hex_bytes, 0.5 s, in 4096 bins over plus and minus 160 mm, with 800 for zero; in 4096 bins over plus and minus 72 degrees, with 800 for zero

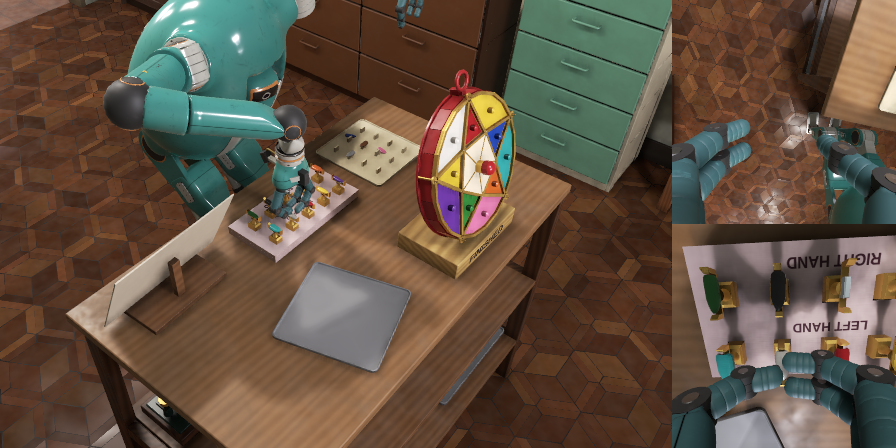R -79 1023 1128, 0 100 0, 63 0 78, 0, tips 0 -9 130, 12 7 131, -12 7 131. L 211 879 1766, 0 100 -1, -48 -1 -88, 60, tips 0 39 145, 12 -38 146, -12 -38 146. Base. Camera 1090, 1 68 73, 100 -2 0

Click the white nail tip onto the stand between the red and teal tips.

7FD8008C1800800800FFF80083F7D78007D37E48007D37E4800800800800800800861800800800800800800800800800800800800
